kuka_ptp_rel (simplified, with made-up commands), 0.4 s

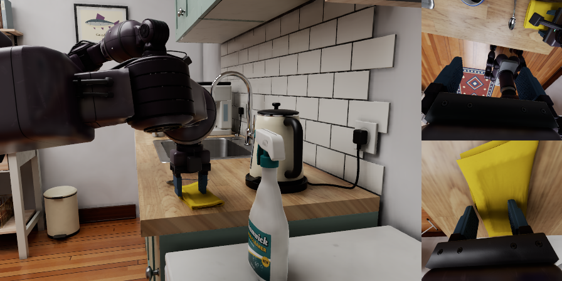R joints 117 32 -90 87 -81 77 -19, 652 71 936, -1 -1 -100, 99 11 -1, 54. L joints 133 88 -85 111 116 -98 53, 587 277 1185, 0 0 -100, 0 -100 0, 94. Torso joints 148. Camera 516 -726 1200, 23 96 -17, 97 -23 0

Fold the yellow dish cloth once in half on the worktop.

R: PTP_REL {A1 2.62, A2 2.43, A3 1.78, A4 5.59, A5 1.78, A6 1.97, A7 3.66}
